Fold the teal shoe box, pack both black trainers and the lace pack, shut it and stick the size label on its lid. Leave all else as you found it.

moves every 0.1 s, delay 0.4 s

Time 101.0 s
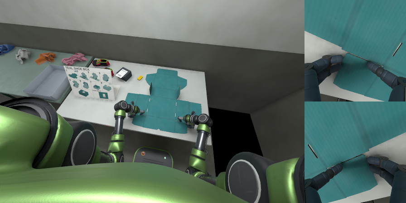C560 R570717321497600508586507450055t500464632i512534634m488538635e554658228 L466717340506600506598493517054t500535633i512466634m488462635e449658247

R494482501m500491497 L506483498m500508498
R492481501m500490497 L507481498m500509497
R490481501m500489497 L509481498
R489481502m500488497 L511481498m500510497
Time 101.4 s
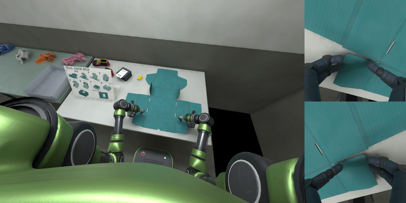C560 R570712321497600508586507450055t500464632i512534634m488539635e554658228 L467712340506600506598493516054t500535633i512466634m488462635e449658247

R487481502 L512482497m500510497
R487482502m500487496 L512483497m500511497
R489485501m500487496 L510486498m500511498
R493489501501500502500m500487497 L505489499500499498500m500511498
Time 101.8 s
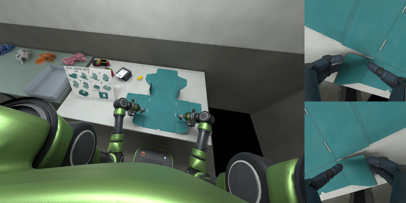C560 R568706322497600508586507450055t500464632i512534634m488538635e554658228 L469706339506600506598493516054t500535633i512466634m488463634e449658247

R503494499503501505500m500488498 L495493501501499494500m500510499
R513499498505501508500 L486499502502500490500
R520509495507501511500m500495500 L478509503503500487500m500502501
R523517494508500512500m500506502 L476519503503500486500m500494502
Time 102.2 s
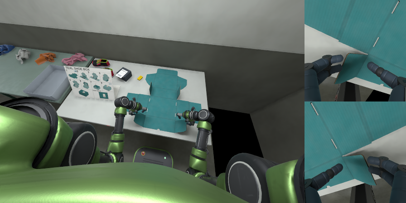C560 R564700322497600508586507450053t500464632i512534634m488535632e554658228 L472700339506600506598493516052t500535633i512466634m488466632e448658247

R519528495506500511500m500509503 L481529501502500488500m500492502
R513533497504500507500 L488534500501500492500
R505533498502500504500m500505501 L495533500
R500528499 L500527500
